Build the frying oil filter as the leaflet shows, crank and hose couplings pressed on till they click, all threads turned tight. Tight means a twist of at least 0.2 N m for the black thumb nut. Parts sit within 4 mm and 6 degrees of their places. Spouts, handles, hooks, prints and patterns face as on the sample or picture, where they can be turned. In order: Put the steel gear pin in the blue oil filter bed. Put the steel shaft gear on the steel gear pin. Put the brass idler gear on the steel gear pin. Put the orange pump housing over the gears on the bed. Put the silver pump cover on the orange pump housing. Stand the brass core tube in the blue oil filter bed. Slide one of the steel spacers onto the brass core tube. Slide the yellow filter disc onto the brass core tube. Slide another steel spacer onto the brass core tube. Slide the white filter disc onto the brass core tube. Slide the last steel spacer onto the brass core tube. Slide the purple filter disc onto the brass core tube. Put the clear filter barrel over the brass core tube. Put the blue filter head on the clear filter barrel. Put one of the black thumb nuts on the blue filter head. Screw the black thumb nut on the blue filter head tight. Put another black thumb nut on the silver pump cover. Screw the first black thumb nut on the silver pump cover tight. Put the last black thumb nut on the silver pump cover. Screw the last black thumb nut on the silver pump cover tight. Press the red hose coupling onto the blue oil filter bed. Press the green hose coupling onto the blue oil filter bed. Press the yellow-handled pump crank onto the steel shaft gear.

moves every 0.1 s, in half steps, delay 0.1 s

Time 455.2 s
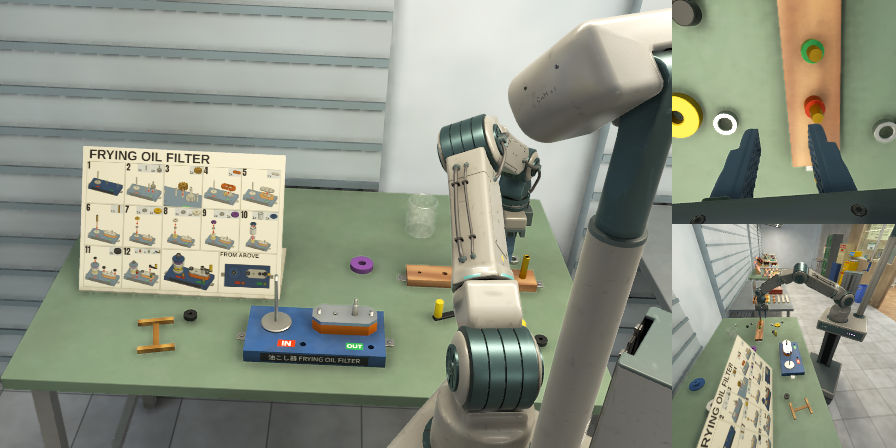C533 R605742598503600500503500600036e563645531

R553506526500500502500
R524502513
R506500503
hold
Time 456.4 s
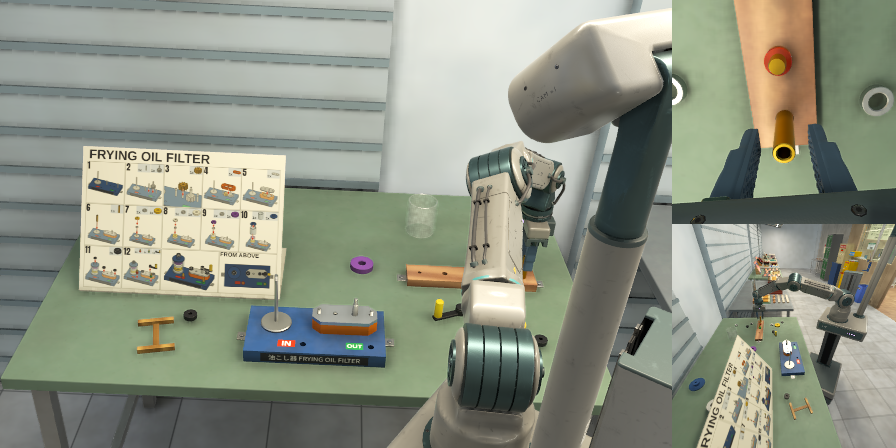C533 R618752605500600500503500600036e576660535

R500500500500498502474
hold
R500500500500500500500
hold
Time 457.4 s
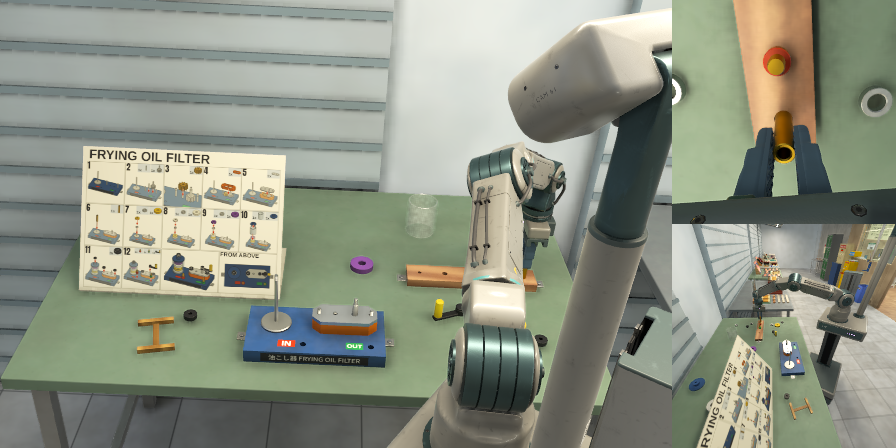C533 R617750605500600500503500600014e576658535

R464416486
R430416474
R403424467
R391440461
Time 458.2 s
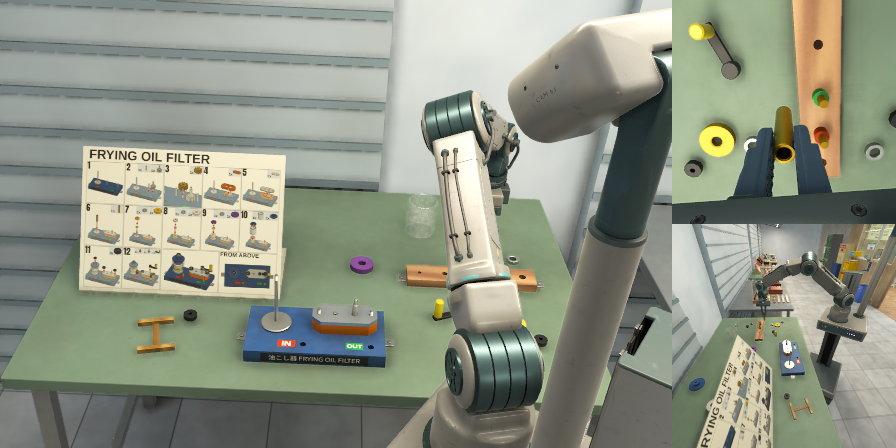C533 R582724592500600500503500600014e551629521

R380470458
R382470457
R382470457
R380470458
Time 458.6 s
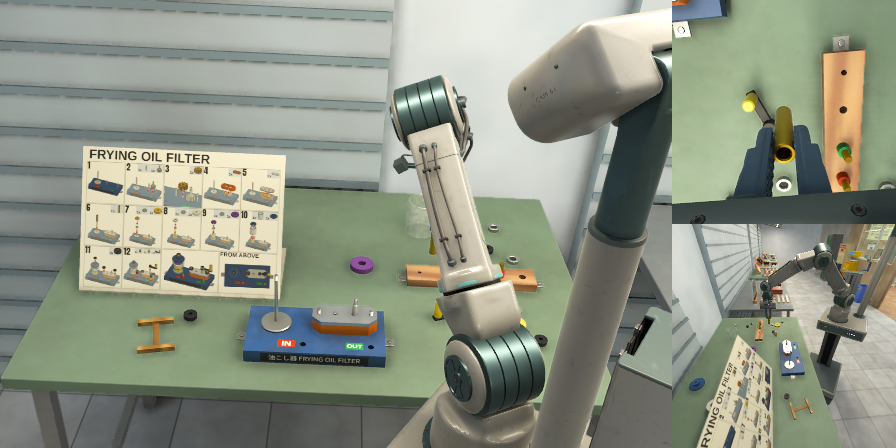C533 R556718582500600500503500600014e537619510

R380470458
R382472457
R382472457500500502500
R382470457
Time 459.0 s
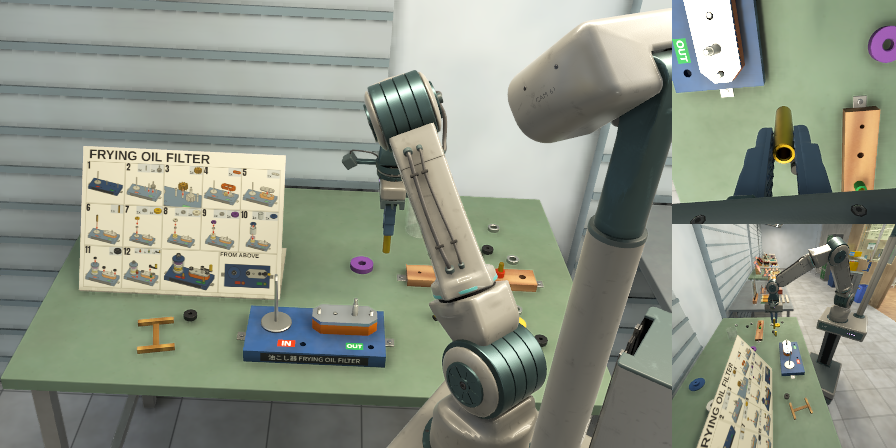C533 R530712573500600500503500600014e526612497

R380470458
R380474458500500500500
R380478458
R380484458
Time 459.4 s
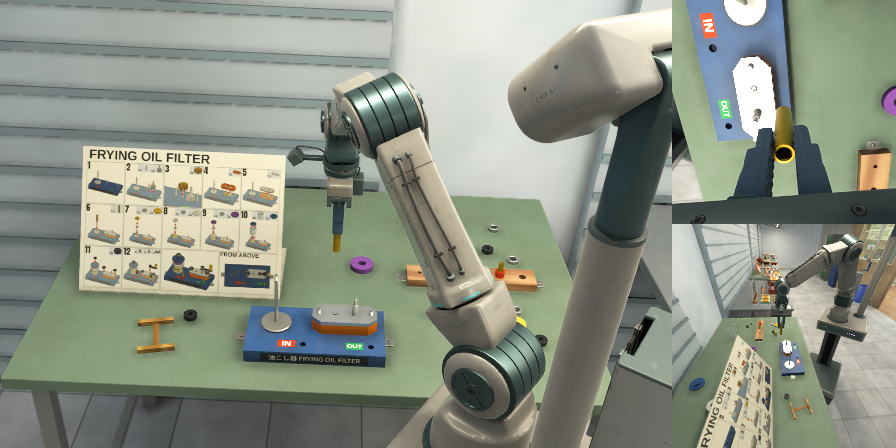C533 R503706563499600500503500600014e518610487

R384502459
R393520462
R427536474
R464542486
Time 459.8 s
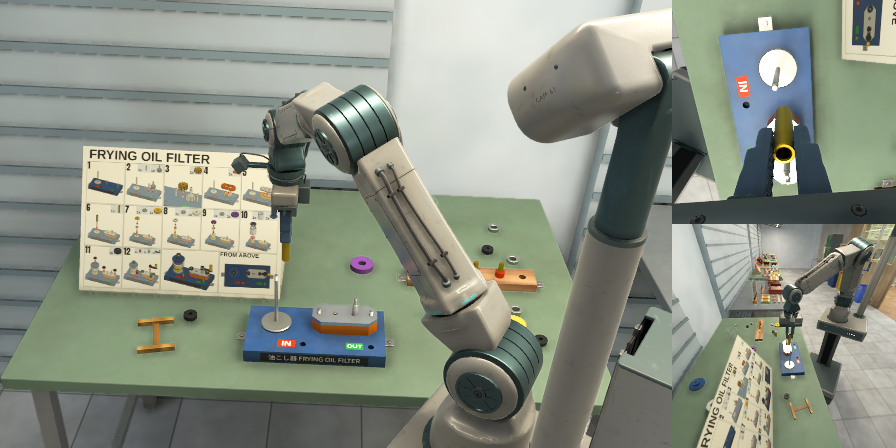C533 R479708555499600500503500600014e509612481

R489530495
hold
hold
hold
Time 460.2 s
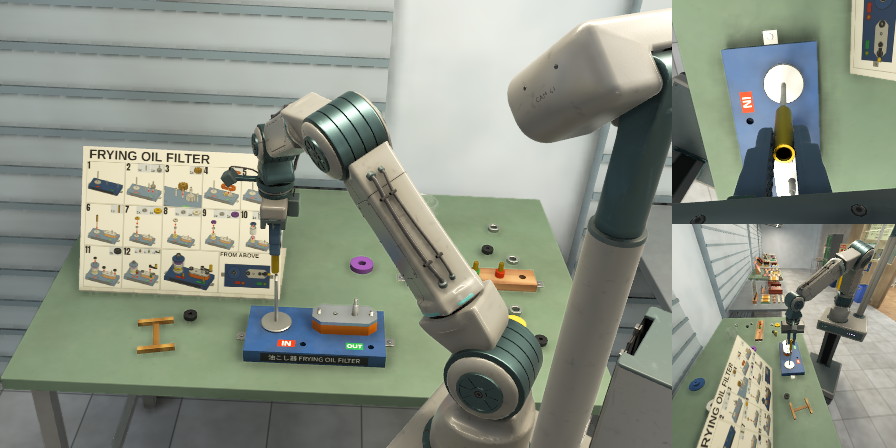C533 R476713554499600500503500600014e506615481

hold
R500504500
R500514500
R502522500
R502516500
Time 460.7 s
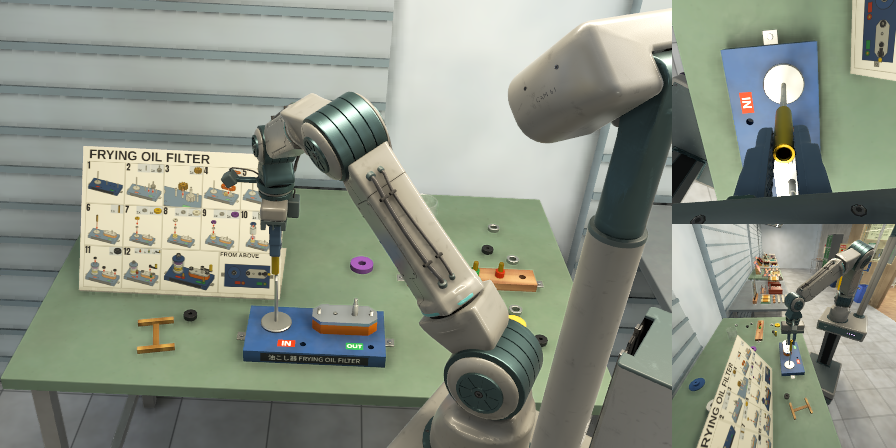C533 R477715554499600500503500600014e505616482

hold
hold
R500498500
R500504500
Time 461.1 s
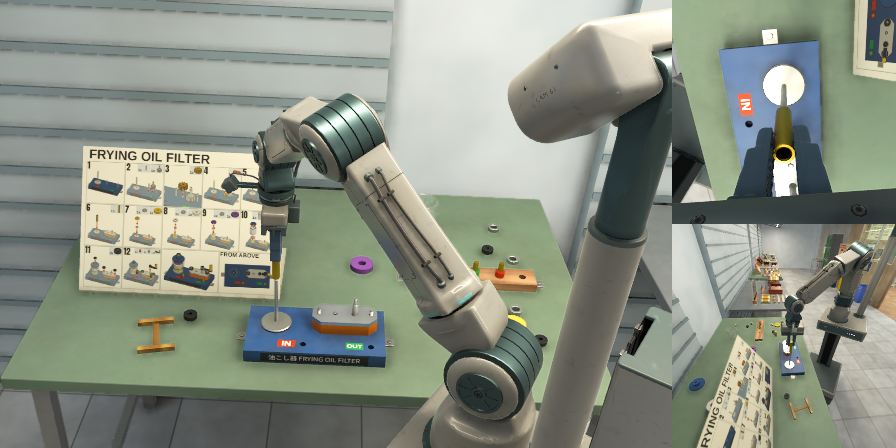C533 R477717554499600500503500600014e505616482

R500524500
R500548500
R500568502
R500578500
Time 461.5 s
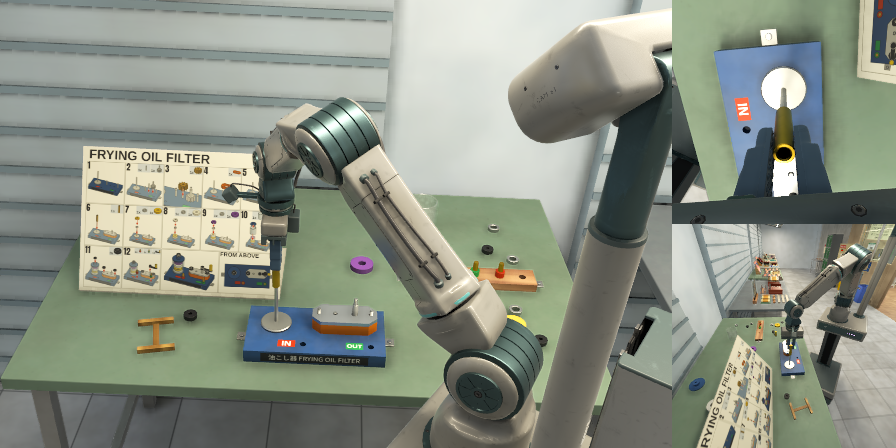C533 R477726554499600500503500600014e502620485

R500580500
R500576500
R500558502
R500538500
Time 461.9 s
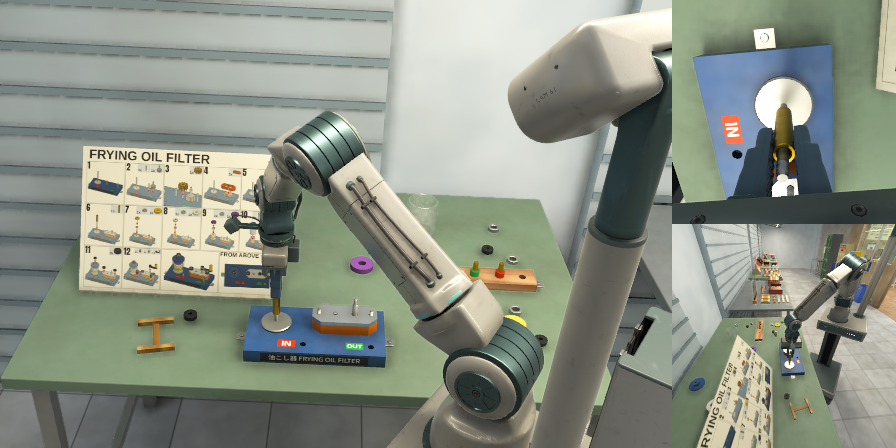C533 R477742554499600500503500600014e498628490

R500518500
R500506500500500500510
R500500500500500500509
hold
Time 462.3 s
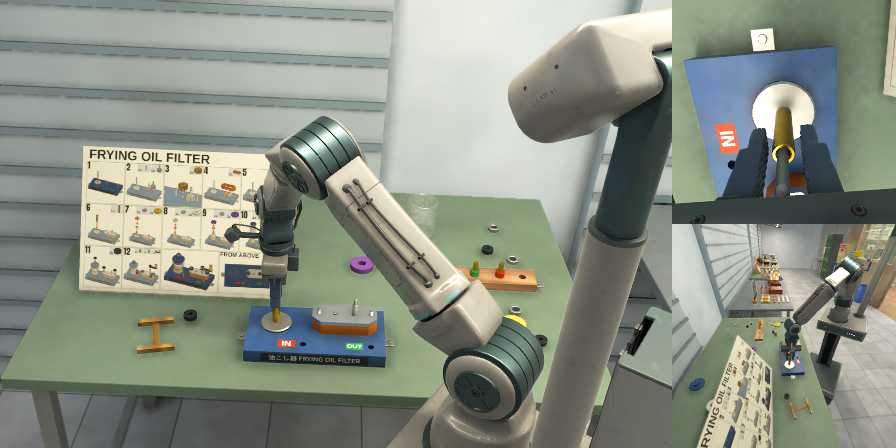C533 R476745554499600500503500600024e498629491

hold
hold
hold
hold
R500470500
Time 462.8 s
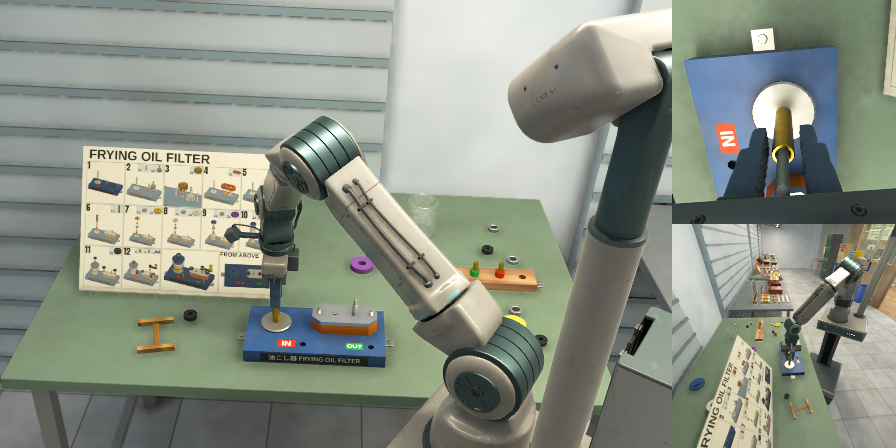C533 R476745554499600500503500600023e498629491

R500434500
R502402500500496502500
R510392503500492502500
R548414511499484506500
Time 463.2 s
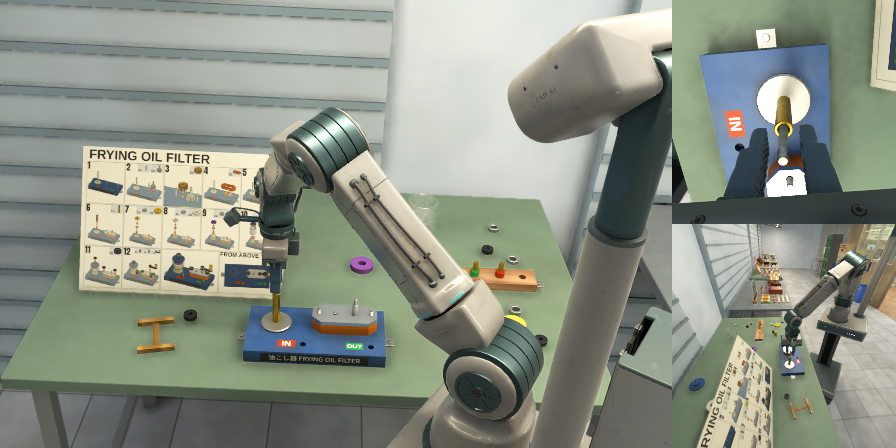C533 R477729554498600500501500600023e503619485

R584448516497474510525
R609486521497468512500
R617512522497466512500
R619530522497466510500
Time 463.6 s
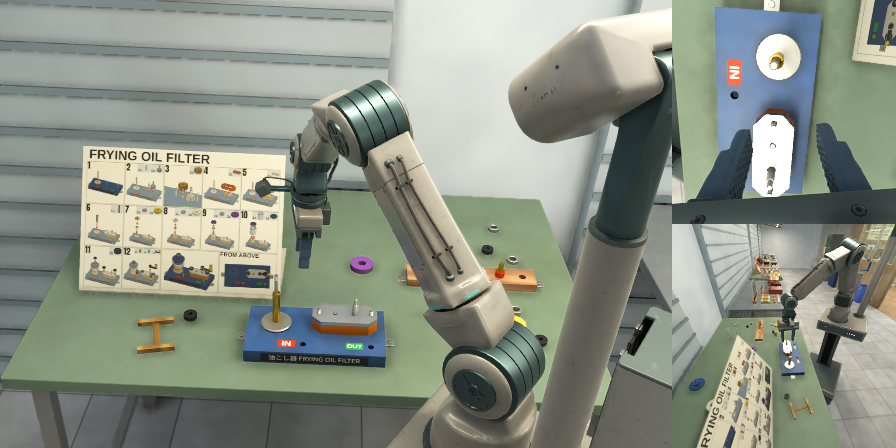C533 R496720558491600498481500598048e519611490

R619536522495466511500
R619538520493466511500
R619540520493466511500
R617540520495466511500
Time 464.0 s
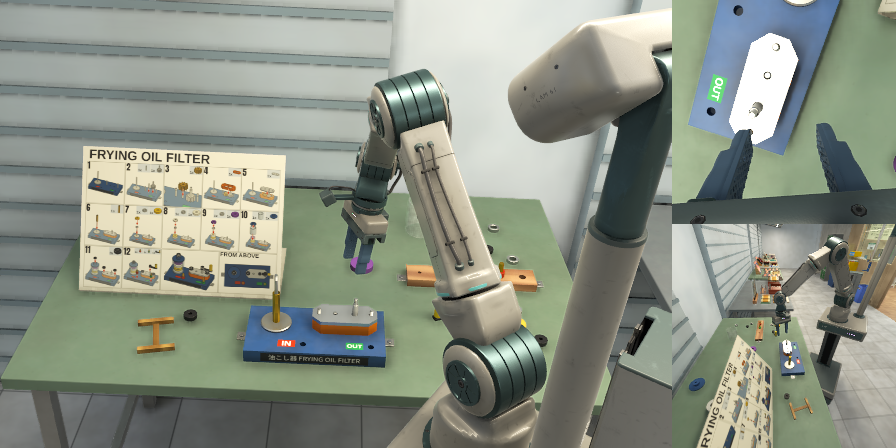C533 R522728562484598492456501590048e534614503

R617538520493468511500e562536561
R619538520493466511500e562542561
R619540520493466511500
R619538520491466509500
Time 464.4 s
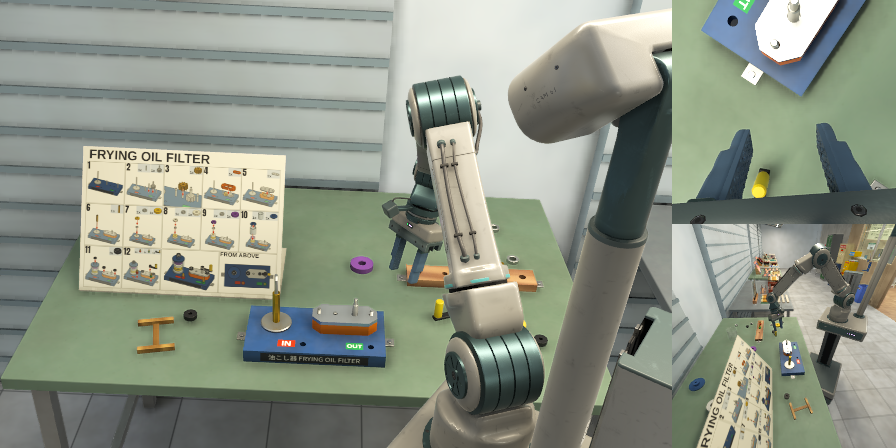C533 R548736567479596482435500576048e549622516

R619538520491466507500
R619540520491466507500
R621540520491468507500
R621538520489468507500
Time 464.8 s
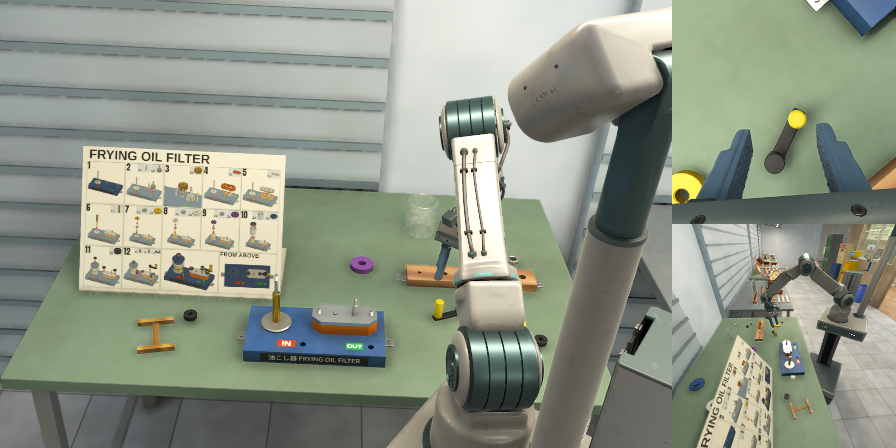C533 R575745572479593470418500557048e564637527

R619538520489466505500
R615538519491468505500
R605536516490472503500
R572536512494480501500
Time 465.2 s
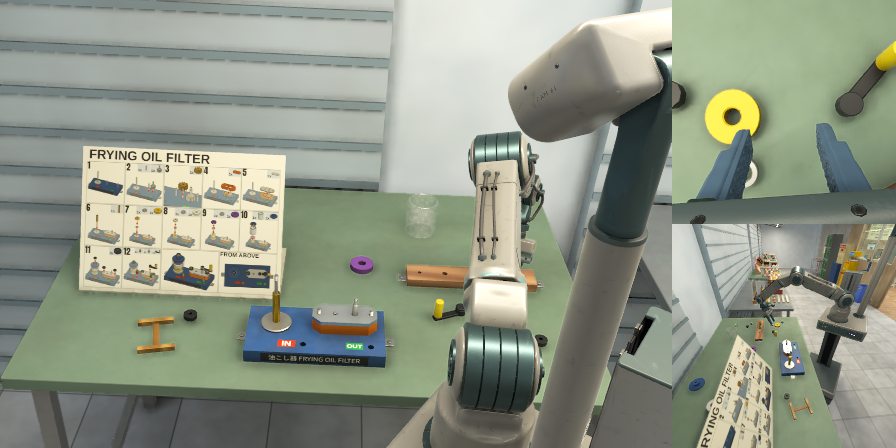C533 R601753576484589458407500536048e579657534

R535536506498490500500
R510520503500496500500
R502506502
hold
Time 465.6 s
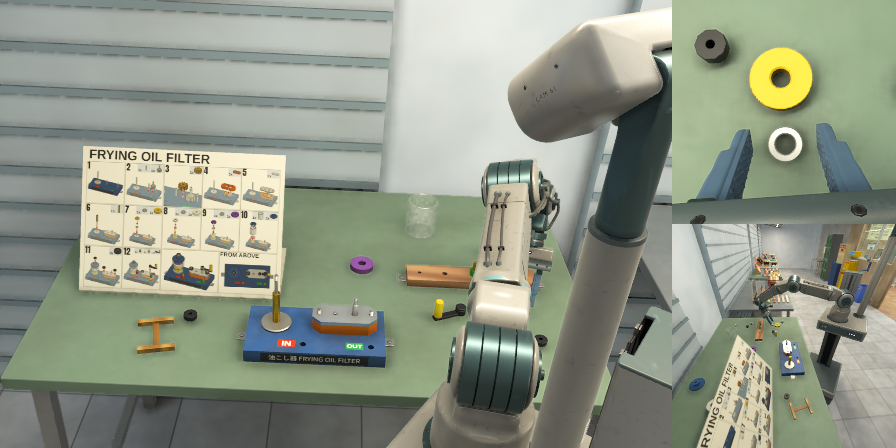C533 R608759577486588455404500529048e583664535

hold
R498522498
R500542498
R500532500
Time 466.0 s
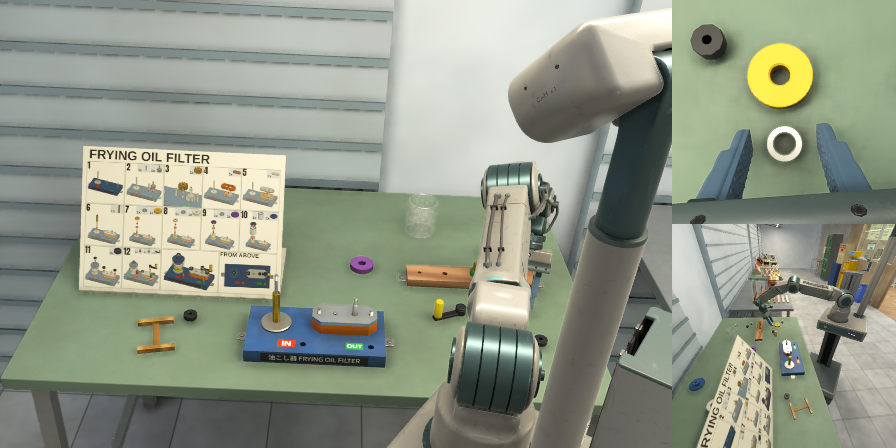C533 R608764577486588455404500529048e583668535

R500510500
hold
hold
R500502500500500500473
hold
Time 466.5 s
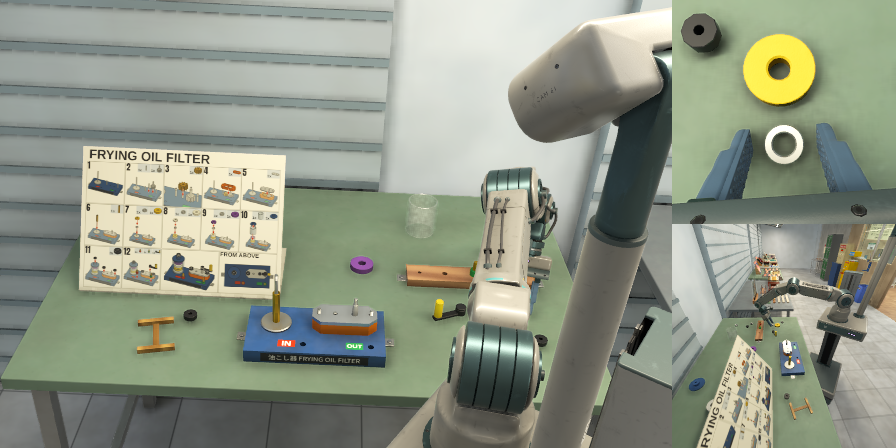C533 R608765577486588455404500529048e583668535

hold
hold
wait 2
R494472497
R481442496
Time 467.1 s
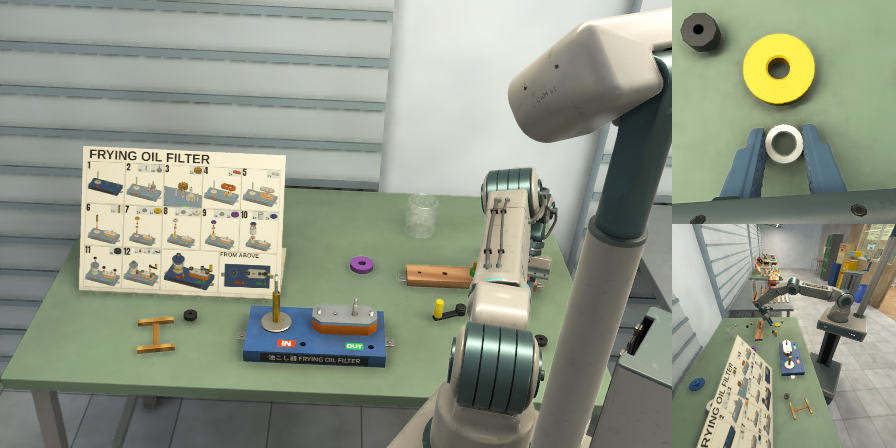C533 R608764577486588455404500529027e583666535

R453422491
R422420485
R399428482
R389442479
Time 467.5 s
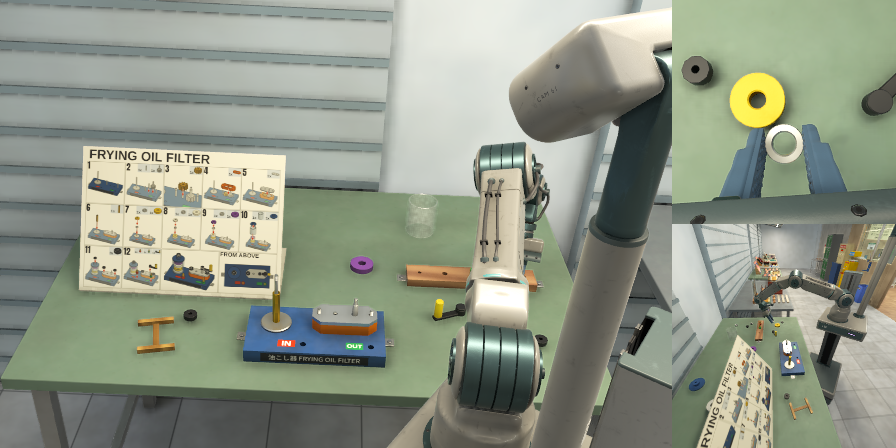C533 R596748575487589456404500529027e572648532

R383454478
R381458478
R381462478
R381464478
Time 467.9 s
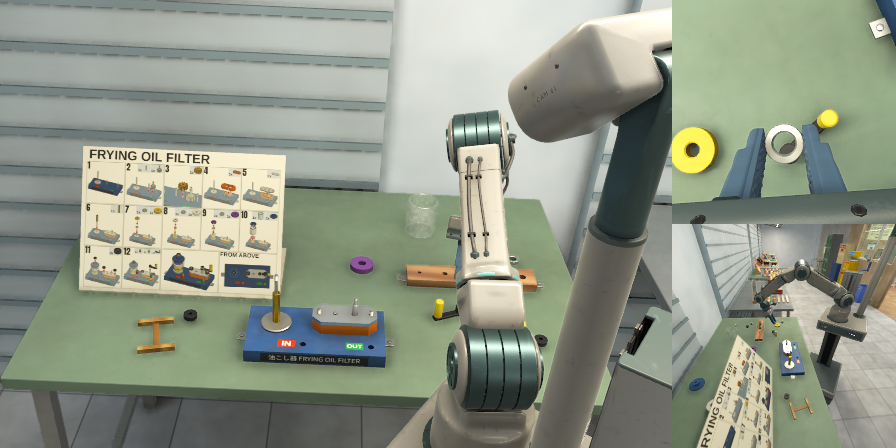C533 R570738570487589455404500528027e557635526

R379464480
R381464480
R381464478
R379464478
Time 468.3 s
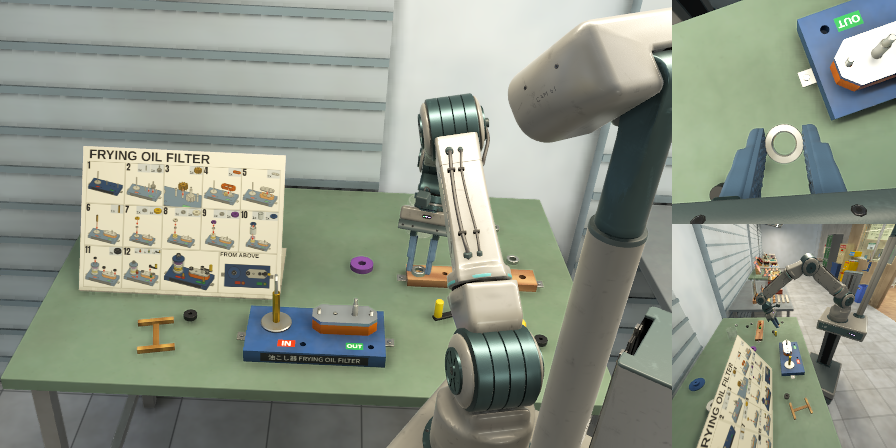C533 R543730565487588455404500528027e545627519

R379464478
R381464478
R381464478
R381466478
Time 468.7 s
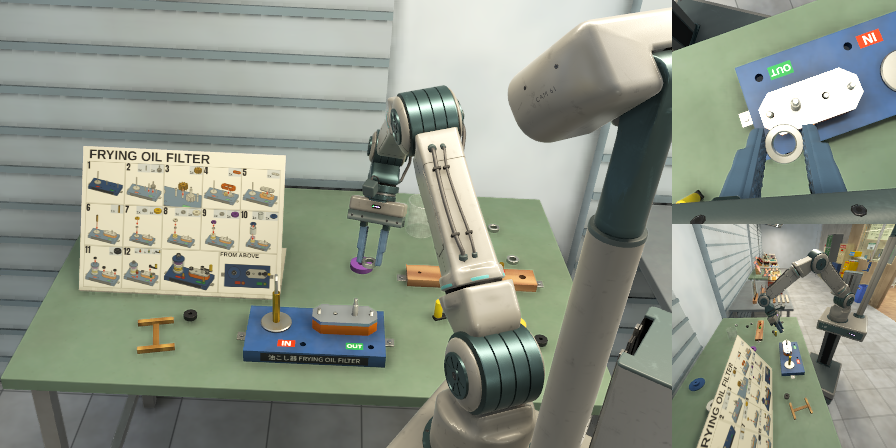C533 R517722560487588455404500528027e534623513

R379470478
R377478478
R381496478
R391516481502500502500
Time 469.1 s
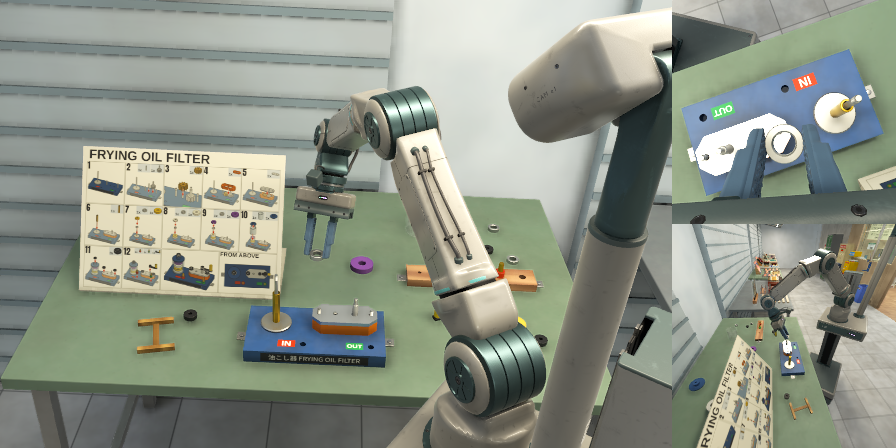C533 R490717555487588455404500528027e524624509

R426534487
R465542492
R490530499
hold
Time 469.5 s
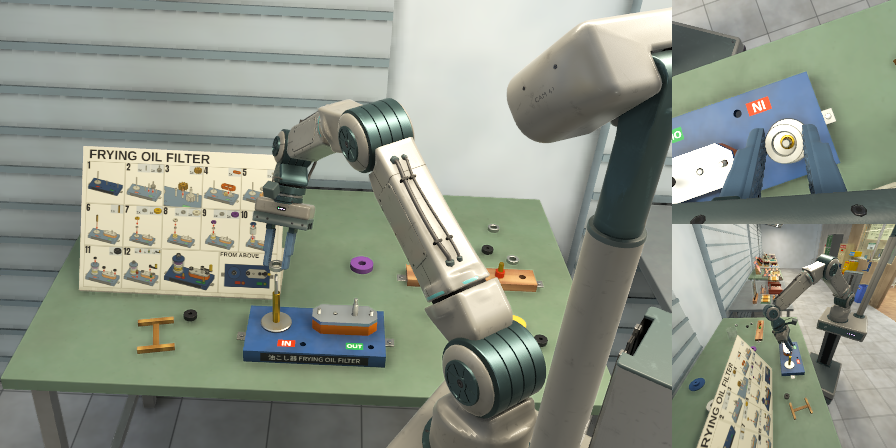C533 R476724552486588455404499528027e518629510

hold
hold
R502500502
R502502502
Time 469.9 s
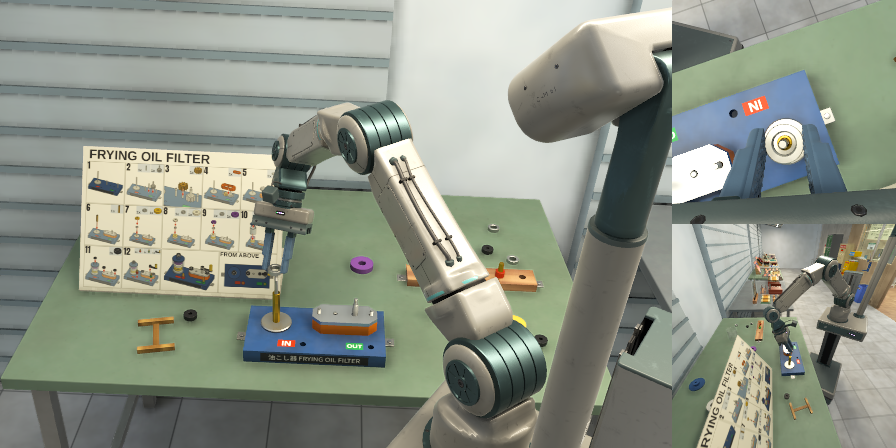C533 R476724553486589456404499528027e518629510

R502504502
R502506500
R500518500
R500532500
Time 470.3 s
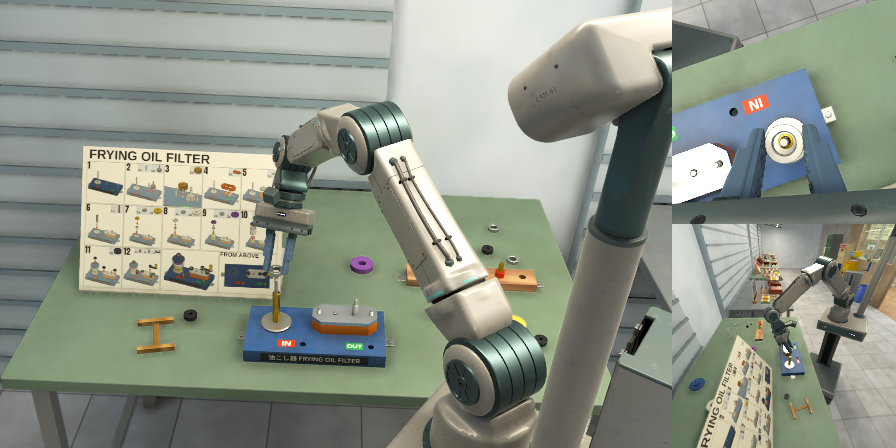C533 R476726553486589456404499528027e518630511

R500546500
R500552500
R500546500
R500532500
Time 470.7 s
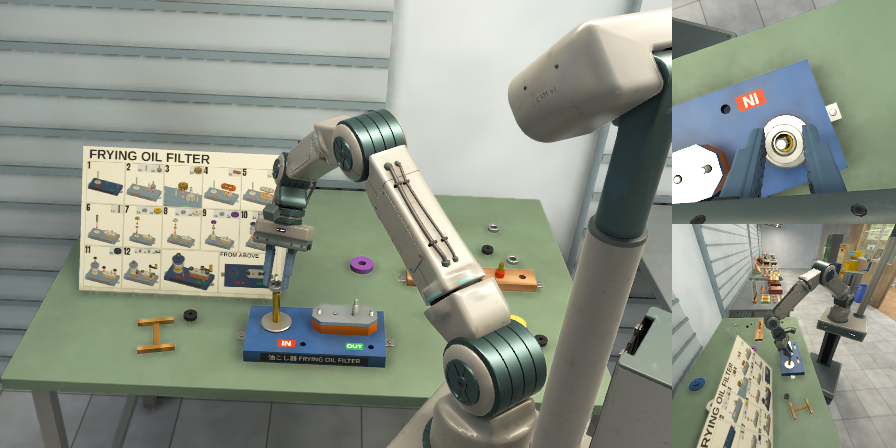C533 R476735553486588455404499528027e517634513

R502516498
hold
R500500500
hold
hold
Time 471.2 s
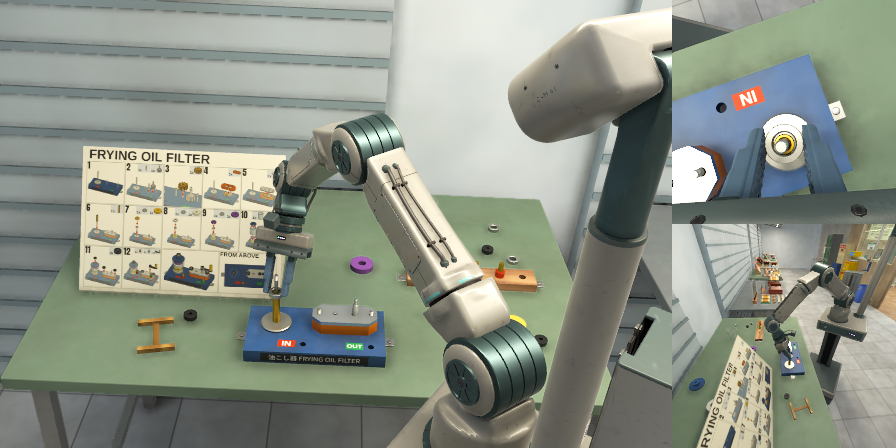C533 R476739553486588456404499528027e516636514

hold
R500522500
R500546500
R500562500
R500564500
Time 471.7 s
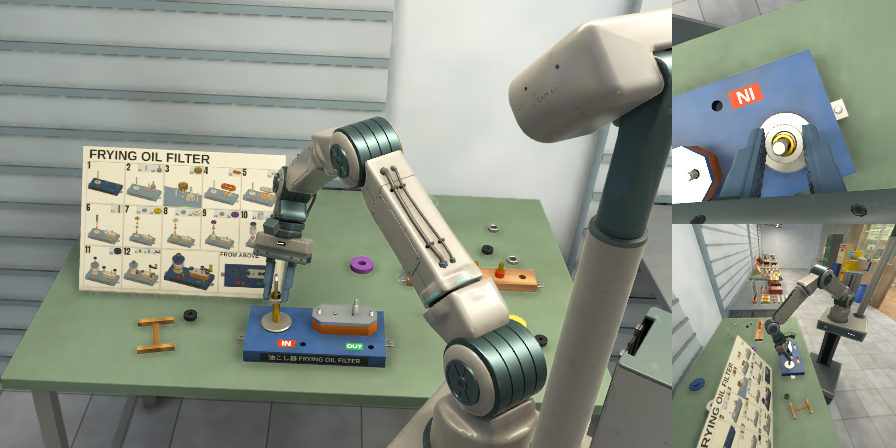C533 R476744553486588456404499528027e515639516

R500554500
R500536500
R500518500
R500504500500500500510
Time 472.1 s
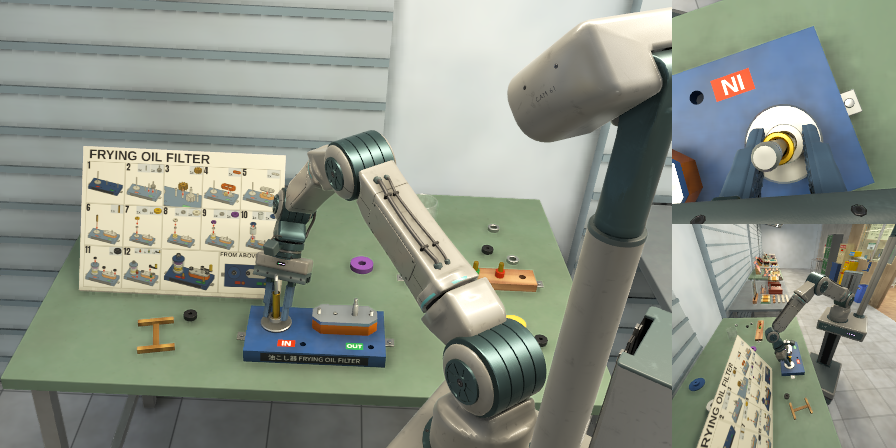C533 R476756553486588455404499528027e514647519

R500502500500500500509
hold
hold
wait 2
R500470500
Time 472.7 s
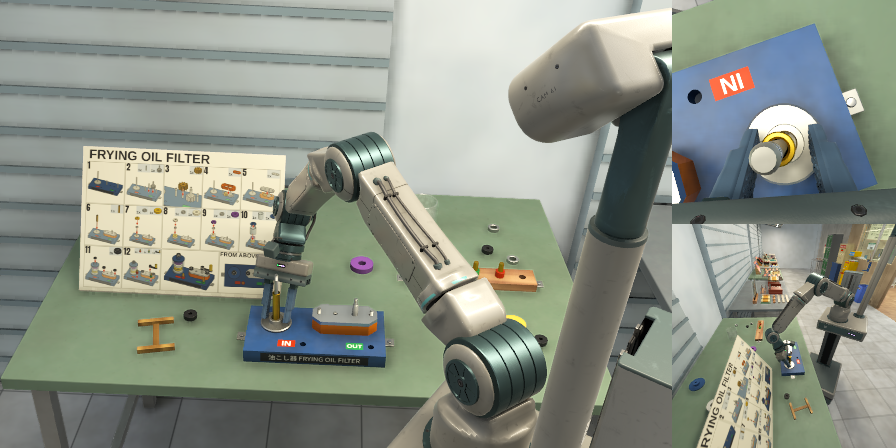C533 R476756553486588455404499528036e514647519

R500434500
R500400500
R502382500
R510378503
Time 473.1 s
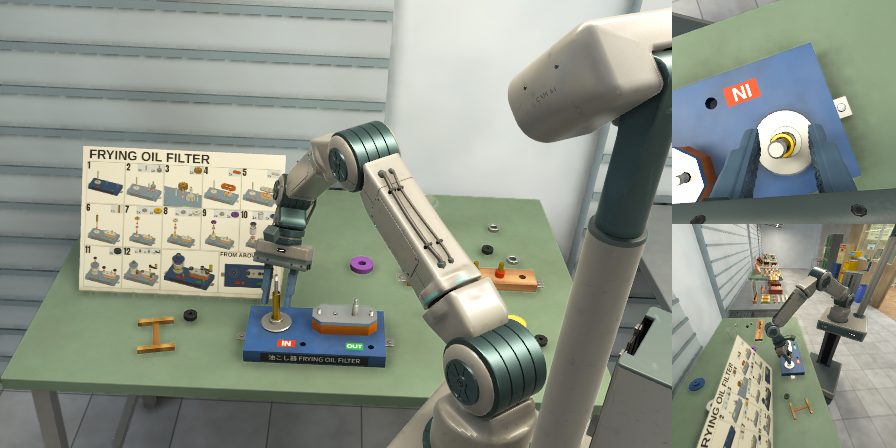C533 R476740553486589456404499528036e517635514

R529390503
R569430506
R608474509498500500538
R626506511
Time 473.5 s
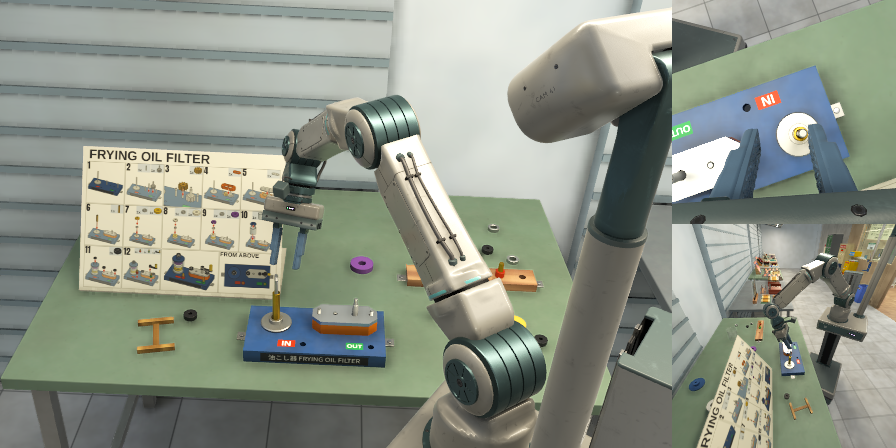C533 R484721553486589456404499528036e522625509

R628524511
R624534510
R624538510500500498500
R624540510
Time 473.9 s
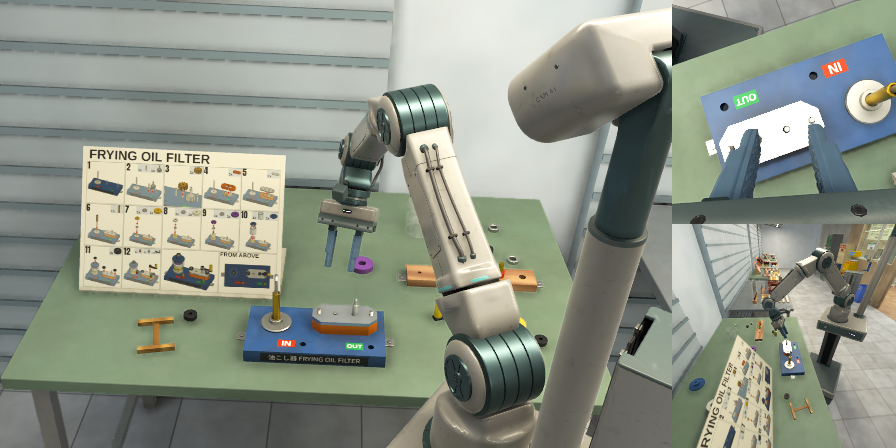C533 R515726556486588456404499528048e536623513

R624540510
R626540509
R624540510
R624540510
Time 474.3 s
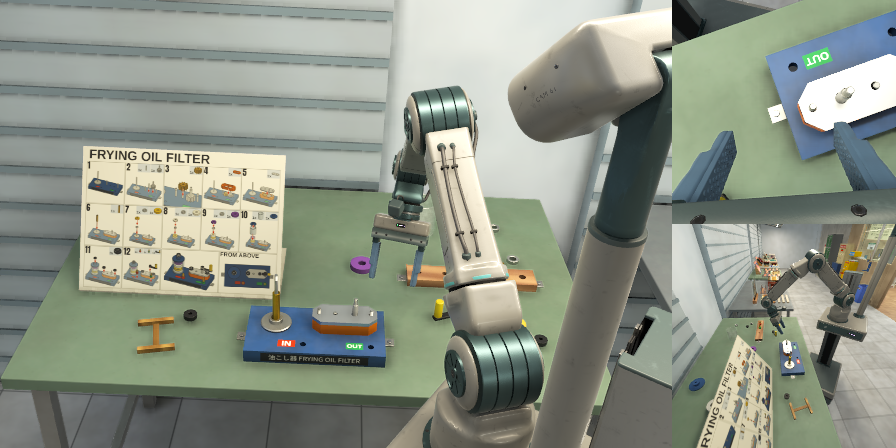C533 R539734558486588455404499528074e545625518

R624538512
R624538512
R624540510
R624540510
